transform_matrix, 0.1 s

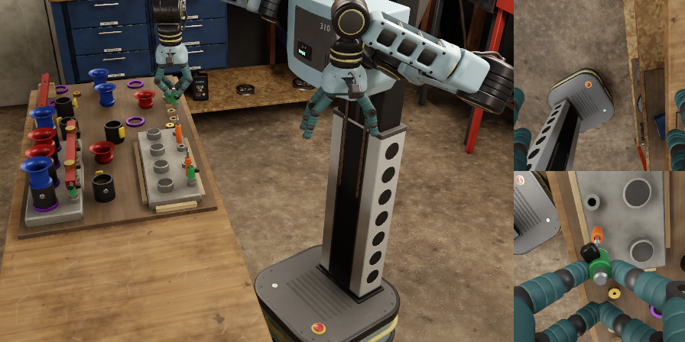R 421 -228 1047, -1 -1 -100, 87 -50 0, 10, tips 19 -13 129, 19 14 130, -19 5 127, -19 -5 127. L 355 353 1170, 0 0 -100, 87 -50 0, 112, tips 19 66 131, 19 -66 131, -19 -66 131, -19 66 131. Base. Camera 1055 1071 1702, -48 -69 -54, -82 57 1
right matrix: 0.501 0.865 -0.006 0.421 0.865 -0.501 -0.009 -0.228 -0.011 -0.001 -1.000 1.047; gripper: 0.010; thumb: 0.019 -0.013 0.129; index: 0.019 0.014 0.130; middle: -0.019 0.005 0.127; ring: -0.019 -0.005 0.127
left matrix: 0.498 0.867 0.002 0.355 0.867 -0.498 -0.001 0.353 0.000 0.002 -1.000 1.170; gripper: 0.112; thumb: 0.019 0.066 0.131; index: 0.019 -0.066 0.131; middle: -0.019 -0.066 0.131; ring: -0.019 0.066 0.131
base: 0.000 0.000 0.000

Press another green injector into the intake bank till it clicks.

right matrix: 0.044 0.999 -0.001 0.446 0.999 -0.044 -0.004 -0.178 -0.004 -0.001 -1.000 1.034; gripper: 0.000; thumb: 0.019 0.015 0.112; index: 0.019 -0.030 0.095; middle: -0.019 -0.030 0.097; ring: -0.019 0.029 0.098
left matrix: 0.498 0.867 0.001 0.355 0.867 -0.498 -0.003 0.353 -0.002 0.002 -1.000 1.170
